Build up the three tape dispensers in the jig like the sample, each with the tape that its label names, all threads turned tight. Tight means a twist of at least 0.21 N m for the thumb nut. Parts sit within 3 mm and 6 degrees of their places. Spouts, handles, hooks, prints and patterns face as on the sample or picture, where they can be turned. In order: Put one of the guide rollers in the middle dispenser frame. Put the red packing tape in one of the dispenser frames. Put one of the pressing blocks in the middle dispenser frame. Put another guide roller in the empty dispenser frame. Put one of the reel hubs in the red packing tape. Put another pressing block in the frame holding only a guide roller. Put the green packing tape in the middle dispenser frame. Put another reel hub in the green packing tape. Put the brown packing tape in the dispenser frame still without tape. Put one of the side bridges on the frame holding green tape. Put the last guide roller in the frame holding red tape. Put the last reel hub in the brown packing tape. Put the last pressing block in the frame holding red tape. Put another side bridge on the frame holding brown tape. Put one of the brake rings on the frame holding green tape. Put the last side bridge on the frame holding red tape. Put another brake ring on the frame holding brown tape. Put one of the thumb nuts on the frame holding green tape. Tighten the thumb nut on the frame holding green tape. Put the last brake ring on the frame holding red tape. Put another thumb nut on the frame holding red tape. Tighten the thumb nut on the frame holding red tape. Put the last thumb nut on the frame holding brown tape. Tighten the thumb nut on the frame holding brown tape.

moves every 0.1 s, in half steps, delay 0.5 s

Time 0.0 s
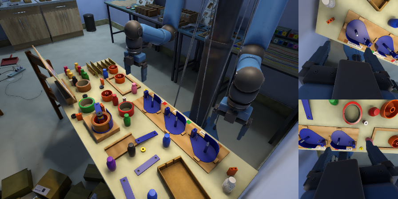C541 R479622428500600500419500559094e522588491 L570630351500600500419500559094e607586420

hold
B501500499
B505500497
B510501493
B515502490
B520502487
B524502485
B527502483
B529502481
B531502479
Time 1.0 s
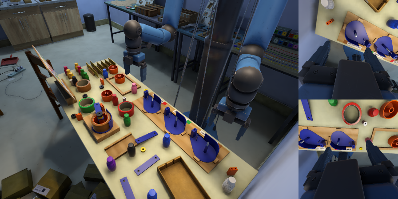C541 R478621428500600500420500560094e521588490 L567630350500600500420500560094e605586418

B533502477
B534503477
B535503477
B534503478
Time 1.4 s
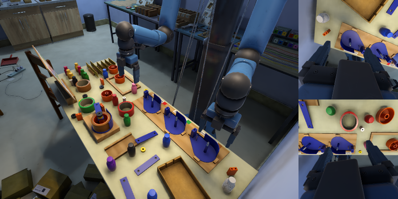C541 R469622424500600500423500564094e515588485 L555630342500600500423500564094e597586409

B533502479
B530502480
B528502481
B524502483
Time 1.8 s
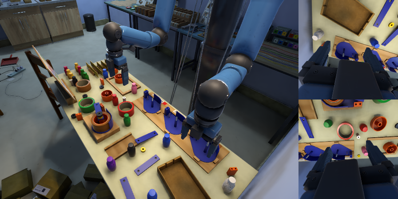C541 R457622421500600500427500569094e507588477 L537630333500600500427500569094e583586396

B521502486
B516501489
B512501492
B507501495
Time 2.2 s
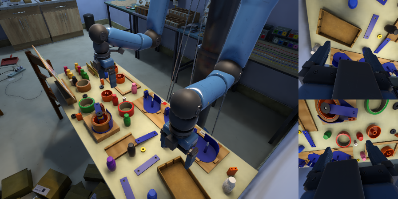C541 R444622417500600500432500573094e498588471 L518630324500600500432500573094e568586385

hold
hold
hold
hold
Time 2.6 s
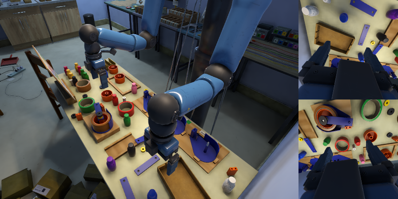C541 R436622416500600500435500576094e492588467 L506630320500600500435500576094e558586378

hold
hold
R498502499
R500510500e500512500 L500510500e500512500
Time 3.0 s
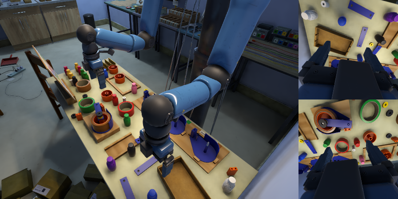C541 R434622415500600500436500577094e491588466 L503630318500600500436500577094e557586376

R502526501e500528500 L502526501e500528500
R502540501e502540501 L502540501e502540501
R500548500e502542501 L500548500e502542501
R500548500e501542503 L500550500e501542503
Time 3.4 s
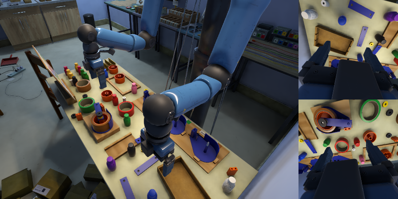C541 R434622415500600500436500577094e491588466 L503630319500600500436500577094e557586376

R500544500e502540501 L500544500e502540501
R500536500e500540500 L500534500e500540500
R500520500e497534497 L500520500e499534497
hold
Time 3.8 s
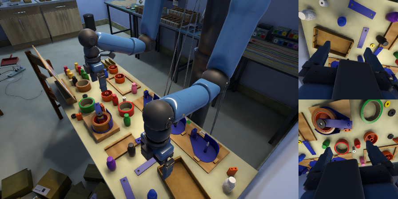C541 R434627415500600500436500577094e491594466 L503636318500600500436500577094e557592376

hold
hold
hold
hold
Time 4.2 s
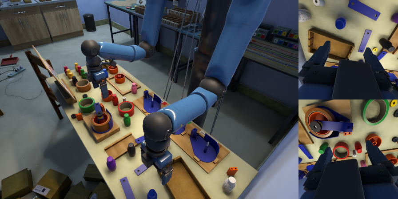C541 R434637415500600500436500577094e491603466 L503646318500600500436500577094e557601376

E508502
E531508
E557515
E571519
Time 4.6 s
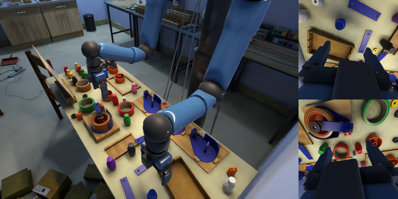C541 R434638415500600500436500577094e491605466 L503647318500600500436500577094e557603376

E564517
hold
hold
hold
hold
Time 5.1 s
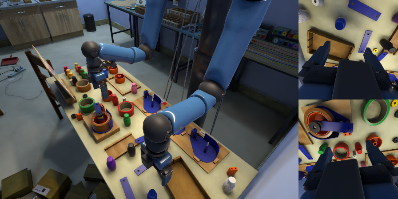C541 R434638415500600500436500577094e491605466 L503647318500600500436500577094e557603376

hold
hold
hold
R516520500500500500460 L500512487500500500460
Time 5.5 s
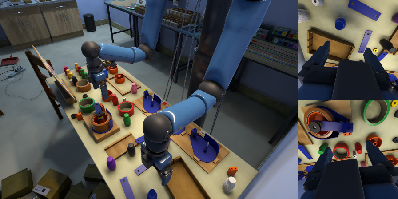C541 R434638415500600500436500577094e491605466 L503647318500600500436500577094e557603376

R533540498500500500460 L500526469500500500460
R552554497500500500460 L501534446500500500460
R570558493 L500534425500500500460
R586544493500500500460 L500526412500500500460
R593524491500500500461 L501514408499500502470
R592520493 L500508409
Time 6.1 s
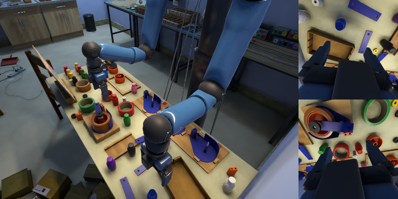C541 R435640415500600500436500577094e492605467 L503648317500600500436500577094e556603376

R585528495 L501510415
R559536497 L501518439
R531536497 L500522466
R511522499 L499514486
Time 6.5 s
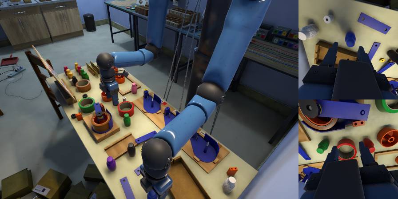C541 R450651414500600500436500577051e501607474 L503655302500600501436500577048e552598365

L498504496
L500500500
R500500500
hold
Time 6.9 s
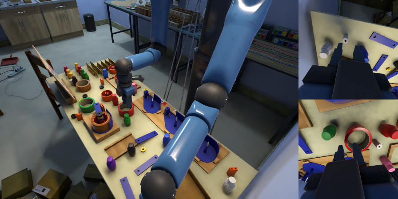C541 R468657413499600500436499577026e508608481 L504658285500600501436499577032e546589351

hold
R500522500 L502522501
R500544500 L505542504
R502552501 L503548503
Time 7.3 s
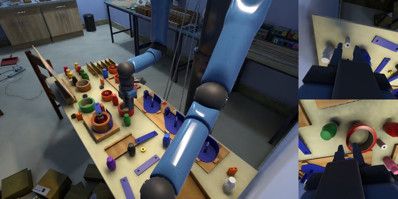C541 R469660413500600500436500577026e508607482 L503660283500600500436500577032e546587349

R502546501 L501544498
R500528500 L500528500
hold
hold
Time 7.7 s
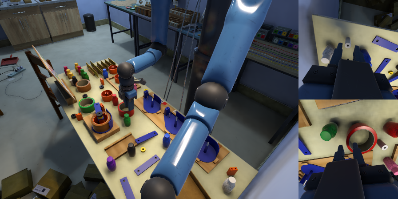C541 R469662412500600500436500577026e508607482 L504662283500600500436500577032e546587349

R502498501498500499474 L502498501500500500468
hold
R500500500500500500500
hold
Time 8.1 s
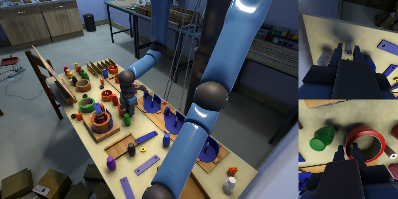C541 R469671413500600500436500577026e508607482 L504671283500600500436500577032e544585346

hold
hold
hold
hold
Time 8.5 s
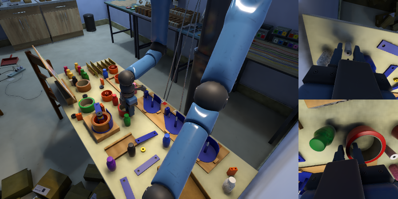C541 R469672413500600500436501577021e508607482 L504671283500600500436500577027e544585347

R500478500500502500500
R503450500500504500500
R512426502500508500500
R525412505500514500500
R544418510500520500500
R561434514501526498500
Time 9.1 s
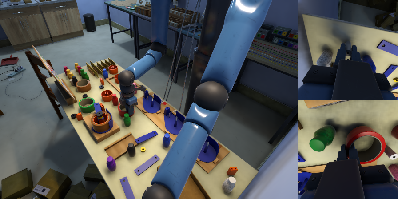C541 R469671413500600500436500577011e508607482 L504671283500600500436500577018e544585347

R580460517501532498500
R591484518501536498500
R590498520500536500500
R581504518500534500500
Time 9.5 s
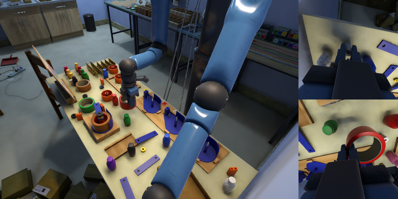C541 R473654413500600499443501582011e509607484 L504671283500600500436500577018e544585347

R557506513501526498500
R529506506500516497500
R514506502498510499500
R507504501500506500500
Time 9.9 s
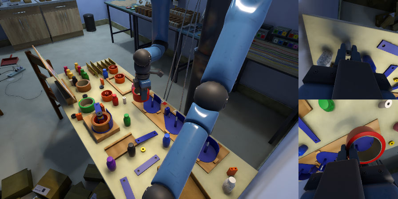C541 R491647417500600500465500594011e511607491 L504671283500600500436500577018e544585347

hold
hold
R500516500
R501534498
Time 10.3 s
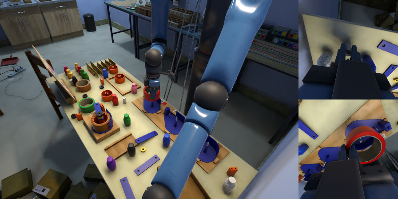C541 R501648419500600500481501598011e509606497 L504671283500600500436500577018e544585347

R500542500
R500548500
R500556500
R502560501
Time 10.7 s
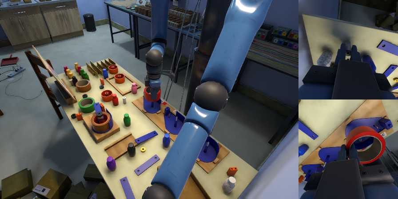C541 R502649419500600499483501599011e509606498 L504671283500600500436500577018e544585347

R502546501
R500528500
R500514500
hold
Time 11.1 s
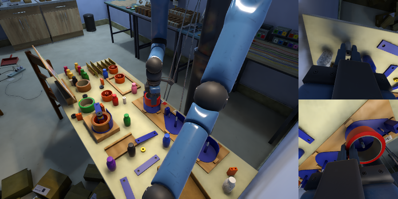C541 R502658419500600500483500599011e509606499 L504671283500600500436500577018e544585347

hold
R499500502500500500510
R499500502500500500509
hold
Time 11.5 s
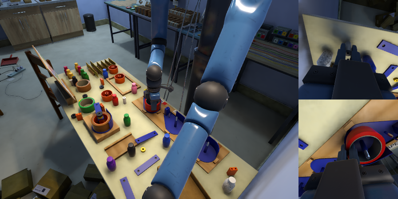C541 R502669419500600500483500599011e509606499 L504671283500600500436500577018e544585347

hold
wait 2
L500488500500498500500
L500466500500496500500
R500488500 L501440508500492500500
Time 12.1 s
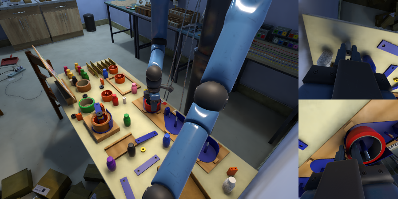C541 R502669419500600500483500599021e509606499 L504671283500600500436500577018e544585347

R502464501 L505418522500484500500
R502444501 L506418539501478498500
R502434501 L510436560501472498500
R496444499500504500500 L512462580501468498500
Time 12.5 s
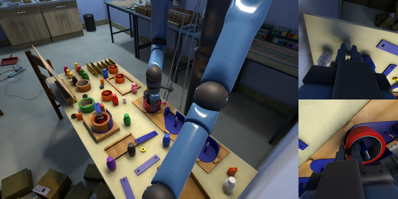C541 R502669419500600500483500599020e509606499 L504669283500600500435500576018e545585347

R491466498500510500500 L515484595500466500500
R473484495500518500521 L517496602500466500500
R447488492502528501500 L517500605503468500500
R422490490502534501500 L517502605503468500500
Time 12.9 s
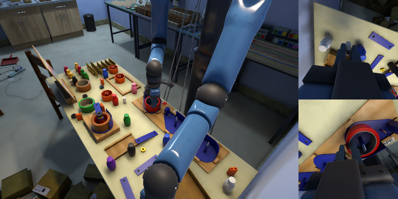C541 R502660419500600500483500599020e509606499 L505653289500600500426500567018e548592355

R407492487500536500500 L517502605501468498500
R398494485500536500500 L515502604500470500500
R394496487500536500500 L515502604502470501500
R394496487502534501500 L517502605503470500500
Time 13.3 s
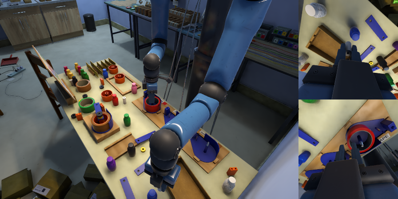C541 R497653419500600500494500600020e510606498 L508649310500600499411500546018e556601371

R392498486500532503500 L517502605501470498500
R392500486500532503500 L515502604500470500500
R394500487502534501500 L515502604502470501500
R393498484500534500500 L517502605502470501500
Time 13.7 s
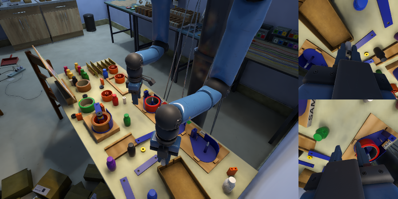C541 R479651416501600500518500598041e511607488 L511649330500600499404500527018e566606387

R393498484499532502500 L515502604503470500500
R392500486500532503500 L515502604503470500500
R394502487500532503500 L515504604502468501500
R395504486499534502500 L515506604502466501500
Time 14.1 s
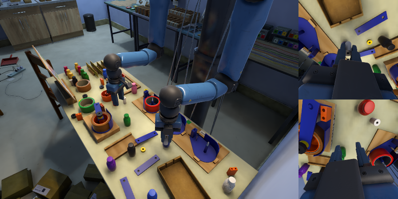C541 R453651413501600500545500589041e504607476 L515649356500600499400500501018e578607399

R396510484500536500500 L517508602503466500500
R402516486502536501500 L515510595503466500500
R412526487500536503500 L512512586502464501500
R434532489499532502500 L509512565500470500500
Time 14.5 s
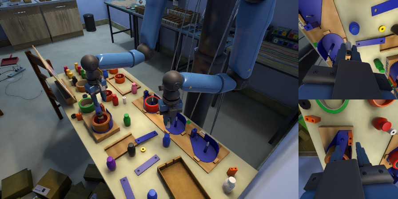C541 R429651410501600500566500575041e490604464 L519650379500600500402500478018e592606403

R463532495499524502500 L503510537501480498500
R484524497499514502500 L502508517503486500500
R497512497 L501506508502492501500
hold
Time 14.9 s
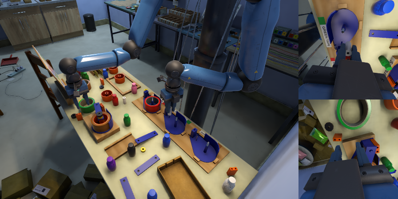C541 R409653408501600500582499557041e473597455 L522651398500600500410500457018e601604397

hold
hold
hold
R502520501502502501500 L500518500
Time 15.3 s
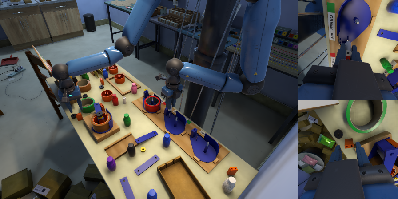C541 R399660406501600500591500540041e464591451 L523653408500600500419500441018e601604393

R503540503 L500536500
R502546501500502500500 L500532500
R500542500 L500522500
R500524500 L502528501
L502538501
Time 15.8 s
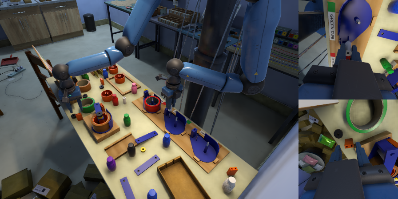C541 R399660406500600500591500541041e465591451 L523654408500600500420500441018e602604393

R500500500 L500536500
L500528500
L500516500
hold
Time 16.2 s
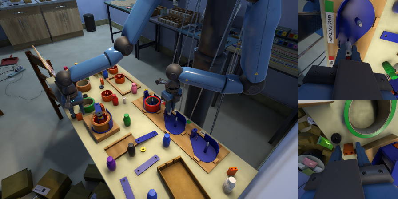C541 R400669406500600500592500539041e463590450 L523660408500600500420500441018e602604393

L500502500
R500500500500500500460
hold
hold
